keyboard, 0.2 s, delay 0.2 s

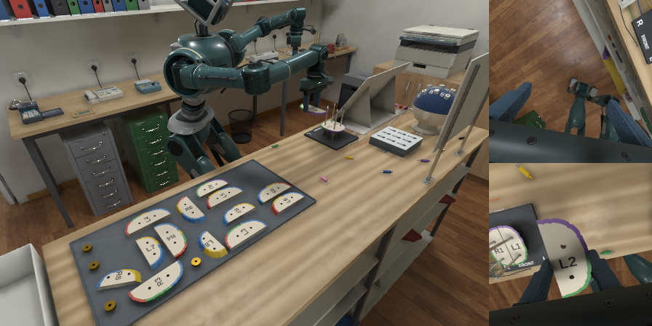R 263 445 1066, 0 100 0, -79 0 -61, 53. L 249 358 1479, 0 100 0, -12 0 -99, 110. Base. Camera 642, -1 56 83, 100 2 0

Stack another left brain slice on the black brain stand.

R> x10 B 5 6 0.0
